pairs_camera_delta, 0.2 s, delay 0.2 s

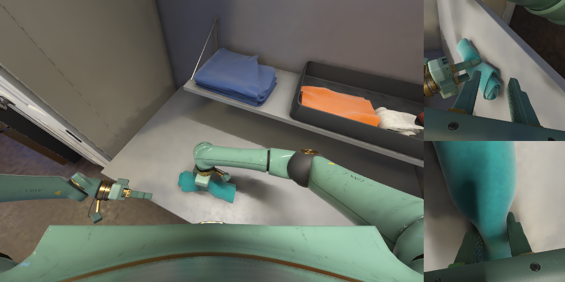R -29 188 658, -4 69 73, -24 70 -67, 29. L -241 207 573, 86 29 42, -50 28 82, 36. Base. Head 0 56. Camera 675, 0 -56 -83

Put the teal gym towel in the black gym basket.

R: position x=+3 y=-12 z=-15 grip=-3 | L: position x=+0 y=+0 z=+0 | base forward=+0 left=+0 turn_left=+0.0 | head pan=+0.1 tilt=+0.0
